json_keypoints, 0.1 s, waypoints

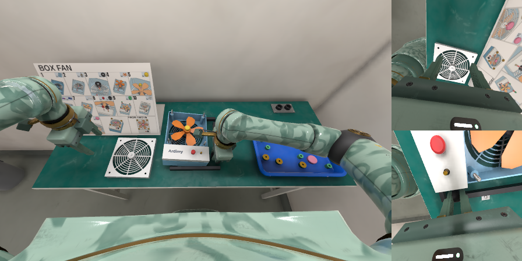R 360 -80 48, 0 12 -99, 100 4 1, 15. L 377 341 141, -1 -1 -100, 100 -2 -1, 65. Base. Camera 153 -1 563, 53 -1 -85, -2 -100 0
{"right": {"points": [359.4, -94.0, 167.5, 342.0, -80.6, 48.2, 377.3, -79.2, 48.4]}, "left": {"points": [378.1, 341.9, 261.2, 419.8, 340.6, 141.0, 334.9, 342.0, 141.5]}, "base": [0.0, 0.0, 0.000]}

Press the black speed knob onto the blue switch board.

{"right": {"points": [406.8, -174.4, 170.5, 400.3, -166.2, 50.6, 415.7, -179.1, 50.6]}, "left": {"points": [377.6, 342.0, 261.0, 420.2, 340.4, 141.0, 335.2, 342.0, 140.9]}}
